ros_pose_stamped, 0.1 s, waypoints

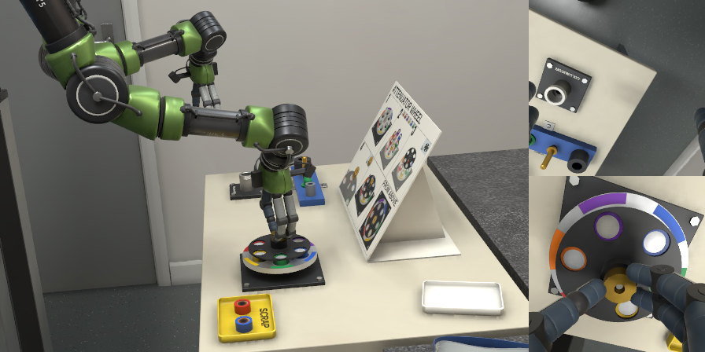R 497 -54 87, 0 0 -100, 47 -88 0, 17, tips 0 -17 144, 12 16 146, -12 18 146. L 309 457 186, 0 0 -100, -43 90 0, 126, tips 0 75 145, 12 -74 147, -12 -74 147. Base. Camera 569 -1539 743, -6 94 -34, 100 4 -7
right_pose: {position: {x: 0.4969, y: -0.0540, z: 0.0866}, orientation: {x: 0.971, y: 0.241, z: 0.000, w: 0.002}}
right_gripper: {position: 0.0172}
right_thumb: {thumb_x: 0.0000, thumb_y: -0.0174, thumb_z: 0.1438}
right_index: {index_x: 0.0115, index_y: 0.0163, index_z: 0.1458}
right_middle: {middle_x: -0.0115, middle_y: 0.0175, middle_z: 0.1460}
left_pose: {position: {x: 0.3088, y: 0.4571, z: 0.1860}, orientation: {x: -0.223, y: 0.975, z: -0.001, w: 0.000}}
left_gripper: {position: 0.1261}
left_thumb: {thumb_x: 0.0000, thumb_y: 0.0752, thumb_z: 0.1454}
left_index: {index_x: 0.0115, index_y: -0.0741, index_z: 0.1465}
left_middle: {middle_x: -0.0115, middle_y: -0.0741, middle_z: 0.1465}
base: {forward: 0.0000, left: 0.0000, turn_left: 0.000}

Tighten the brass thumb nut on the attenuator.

right_pose: {position: {x: 0.4961, y: -0.0531, z: 0.0878}, orientation: {x: 0.990, y: 0.144, z: 0.000, w: -0.003}}
right_gripper: {position: 0.0032}
right_thumb: {thumb_x: 0.0000, thumb_y: 0.0034, thumb_z: 0.1342}
right_index: {index_x: 0.0115, index_y: -0.0014, index_z: 0.1388}
right_middle: {middle_x: -0.0115, middle_y: -0.0038, middle_z: 0.1370}
left_pose: {position: {x: 0.3087, y: 0.4574, z: 0.1859}, orientation: {x: -0.223, y: 0.975, z: -0.001, w: 0.001}}
base: {forward: 0.0000, left: 0.0001, turn_left: 0.000}
